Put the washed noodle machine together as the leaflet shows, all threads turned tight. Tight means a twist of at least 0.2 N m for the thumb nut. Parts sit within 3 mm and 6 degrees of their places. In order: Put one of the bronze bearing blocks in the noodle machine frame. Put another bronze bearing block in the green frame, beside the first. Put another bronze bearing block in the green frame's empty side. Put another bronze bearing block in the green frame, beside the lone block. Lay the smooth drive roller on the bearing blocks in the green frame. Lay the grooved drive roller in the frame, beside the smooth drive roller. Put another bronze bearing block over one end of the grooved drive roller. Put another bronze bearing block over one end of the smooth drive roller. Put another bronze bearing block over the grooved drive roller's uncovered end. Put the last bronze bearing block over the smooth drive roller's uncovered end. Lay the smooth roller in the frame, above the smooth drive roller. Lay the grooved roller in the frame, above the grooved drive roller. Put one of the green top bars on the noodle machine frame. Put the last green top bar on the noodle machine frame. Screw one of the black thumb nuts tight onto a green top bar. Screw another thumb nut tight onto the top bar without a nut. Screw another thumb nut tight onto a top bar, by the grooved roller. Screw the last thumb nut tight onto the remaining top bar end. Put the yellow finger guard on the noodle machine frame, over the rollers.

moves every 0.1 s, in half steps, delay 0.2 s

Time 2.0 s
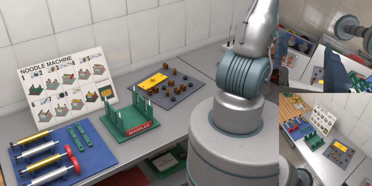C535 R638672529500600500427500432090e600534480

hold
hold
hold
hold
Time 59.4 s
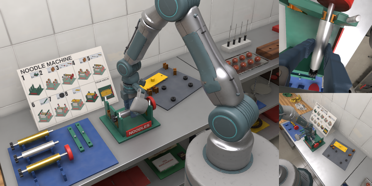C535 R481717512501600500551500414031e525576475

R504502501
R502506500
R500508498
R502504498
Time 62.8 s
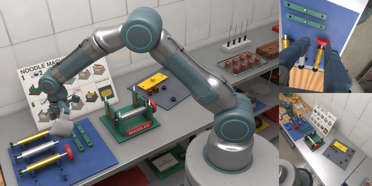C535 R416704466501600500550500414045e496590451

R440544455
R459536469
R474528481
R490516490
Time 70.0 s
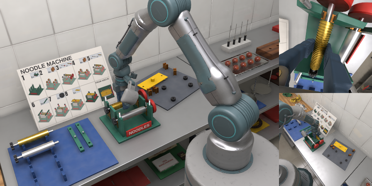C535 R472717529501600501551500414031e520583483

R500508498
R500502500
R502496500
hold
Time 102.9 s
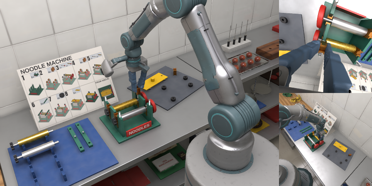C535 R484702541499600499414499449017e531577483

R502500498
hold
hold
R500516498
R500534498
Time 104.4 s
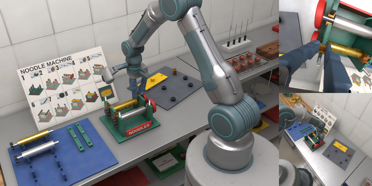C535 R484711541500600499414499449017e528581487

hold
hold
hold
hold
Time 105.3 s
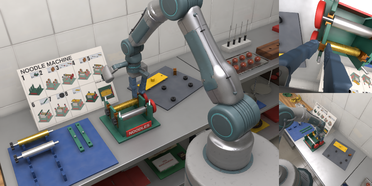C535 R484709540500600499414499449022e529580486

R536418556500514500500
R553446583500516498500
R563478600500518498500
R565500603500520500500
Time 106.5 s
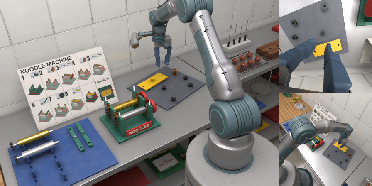C535 R516701594500600498401500484028e543593510

R557554591502518500500
R554554585504516499500
R545550571504512499500
R533542553502508500500
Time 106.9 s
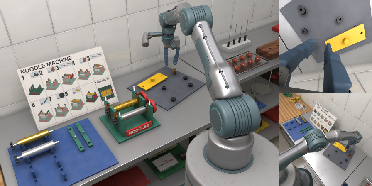C535 R529712614500600498400500499028e548613525

R521532535502506500500
R512524520
R506512509
hold
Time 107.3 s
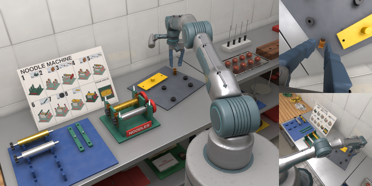C535 R535721625500600499400500505028e551631534

hold
hold
hold
hold
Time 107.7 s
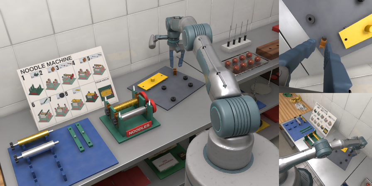C535 R536722626500600500400500505028e552635535

R499498494
R498496492
R499496494
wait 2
R499514496
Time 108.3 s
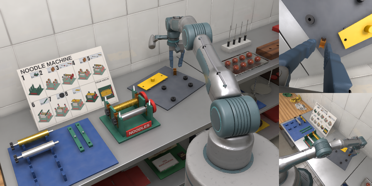C535 R536722626500600500400500505028e551634535

R501530496
R501536496502500500500
R502528498
R502516498
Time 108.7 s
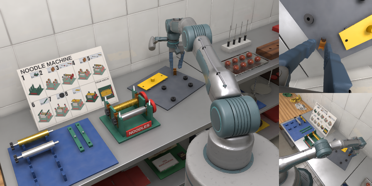C535 R536726626500600499400500505028e551636535

R504506497
R503498495
hold
hold
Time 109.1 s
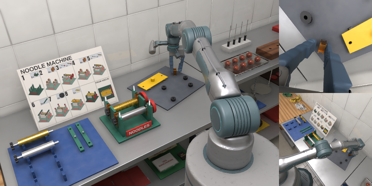C535 R536731626500600500400500505028e551638536

hold
R501498496500502500472
hold
hold
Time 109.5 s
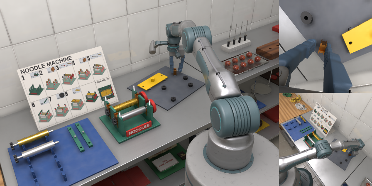C535 R536731626500600500400500505028e551637536

R499496496
hold
hold
hold
hold
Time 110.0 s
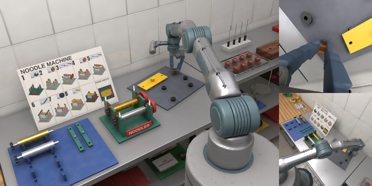C535 R536731626500600500400500505017e551638536

R499486494
R498476490500498500500
R491466473500496500500
R482462451500492500500
R471456424500490500500
R461458408500486500500
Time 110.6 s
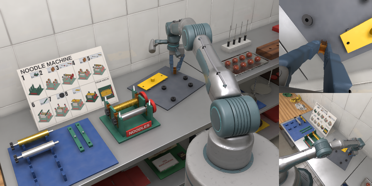C535 R535727624500600500400500504017e551632534

R458460402500484500500
R460464400498484500500
R460466400498484500500
R458468400498482500500
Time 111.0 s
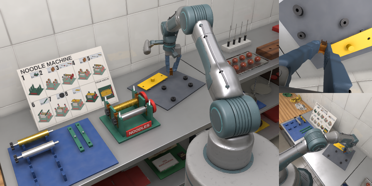C535 R528719607500600501400500494017e548609523

R457468398498482500500
R457470398498482498500
R457472398498480498500
R458472400498480500500
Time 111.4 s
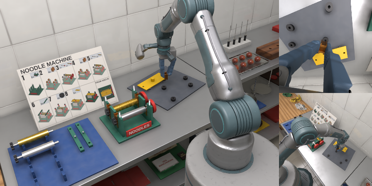C535 R519713585500600501402500481017e544593510

R460472400498482500500
R460474400498482500500
R457476398498482500500
R457476398498484500500
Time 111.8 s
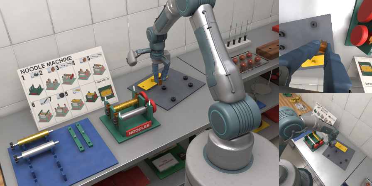C535 R510707564500600501406500467017e541581496

R457478398498484500500
R458480402498484500500
R462484414498488500500
R469490427498492500500
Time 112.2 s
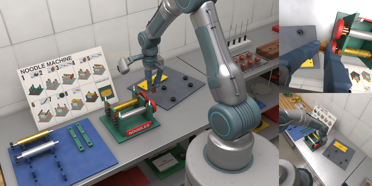C535 R502703545500600501410500457017e539573482

R477498447498494500500
R485504464
R492502481
hold
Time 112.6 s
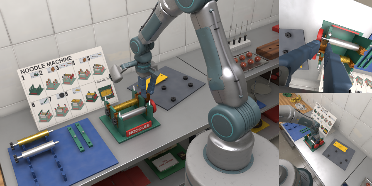C535 R494701526500600501414501449017e538570473

hold
hold
hold
hold
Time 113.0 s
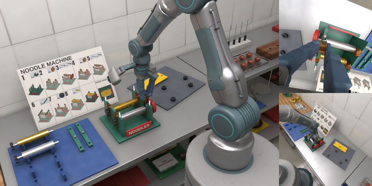C535 R493702524500600500414500449017e538570472

R502498502
hold
hold
hold
hold
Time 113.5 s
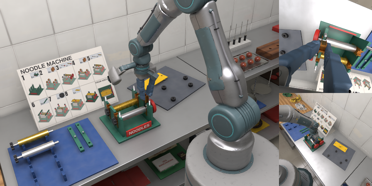C535 R493702525500600500414500449017e538570473

hold
hold
R504500497500500502500
R504502497501500504500
R504504497
R502506498
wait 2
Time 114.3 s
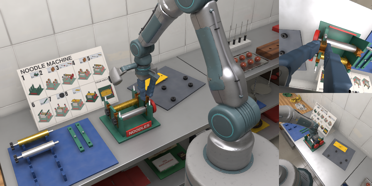C535 R494703524498600500414499449017e538570473

hold
R502516500
R502536500
R500536500
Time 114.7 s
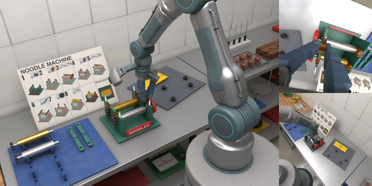C535 R494703524498600500414499449017e538570473

R502522498
R502508498
hold
hold
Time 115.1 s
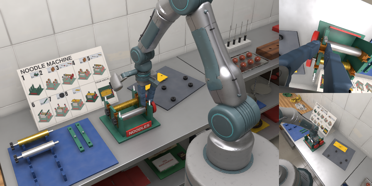C535 R494710524499600500414499449017e535573477

hold
R500498498502500500510
R500498500502500500505
R502496500500500500500
R502496498
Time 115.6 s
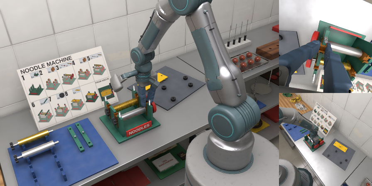C535 R494711524498600501414499449017e535573477

hold
hold
R502500500
hold
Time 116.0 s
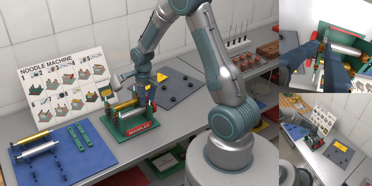C535 R494711524499600501414499449021e535573477

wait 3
R502482498
R500464498
R497462495
R490470492500496500522
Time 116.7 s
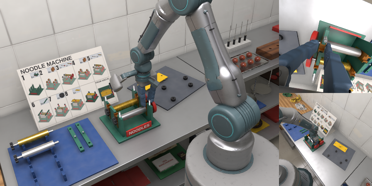C535 R493710524499600501414499449022e535572476

R470478483500488500500
R446482472500482500500
R418488459500472500500
R400494448500464500500
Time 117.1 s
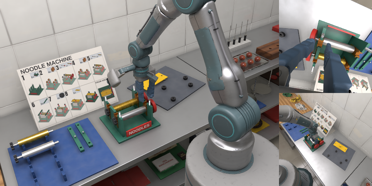C535 R490703523498600501416499445042e536570472

R393498444500458500500
R391502444500456500500
R391504444500452500500
R391506444500450502500
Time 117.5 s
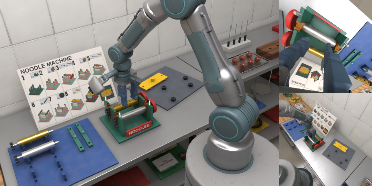C535 R470702513499600501433500426044e527573469

R393508444498450502500
R393508446498450500500
R393510446498448500500
R393512446500448502500
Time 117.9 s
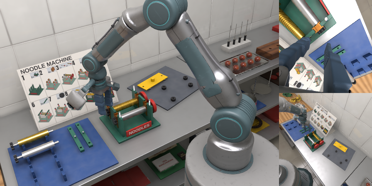C535 R446704501500600501463501407044e514579466

R393512446500450502500
R393514446498452502500
R394516448498454500500
R396518449500454500500
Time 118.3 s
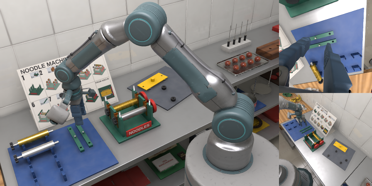C535 R423706489500600501501501400044e499589462

R398522449500458502500
R404524450498462502500
R420524459498470502500
R439524471500478502500
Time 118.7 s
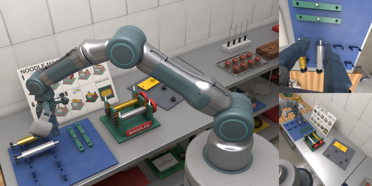C535 R400711477501600501534500406044e484606457

R462522481500488502500
R477520488500494502500
R491512496
hold
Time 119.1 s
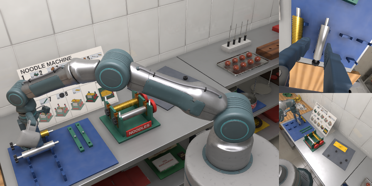C535 R385717470501600501550500414044e475622454

hold
R504496499
hold
hold
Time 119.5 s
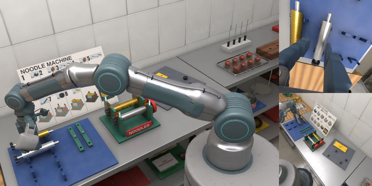C535 R384719469500600501551500414044e474625454

hold
hold
R506496501
hold
R504494501
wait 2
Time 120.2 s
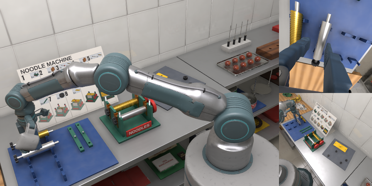C535 R384719469500600501551500414044e474624454

R504518499
R505538497498502500500
R507548496
R506540499
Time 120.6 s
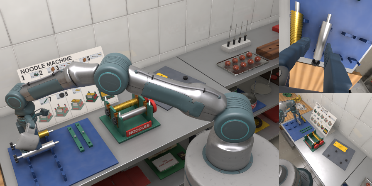C535 R384719470500600501551501414044e474625454

R504522499
R502506502
R502498502
hold
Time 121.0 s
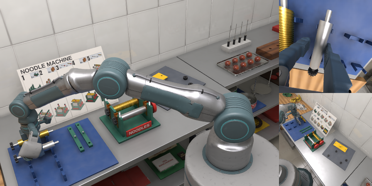C535 R384729469500600500550500414044e472629454

hold
R502496502500500502460
R502496502500500502460
R502496502500500500460
R504498499500500500466
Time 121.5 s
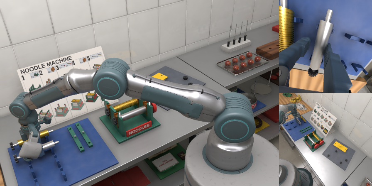C535 R384729469500600500550500414044e472629454

hold
hold
hold
hold
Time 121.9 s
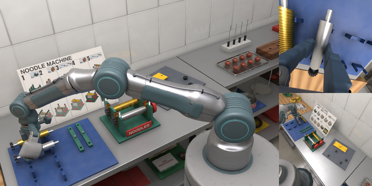C535 R384729470499600500550500414031e472628454

R504480499
R506464501
R509452504
R524448509
R551446520
R578446533
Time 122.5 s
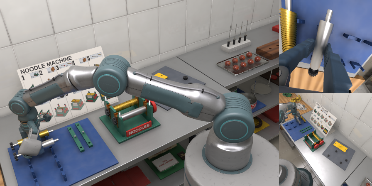C535 R385726470500600500550499414031e474625455

R594448541
R600450541
R602454541
R602456543
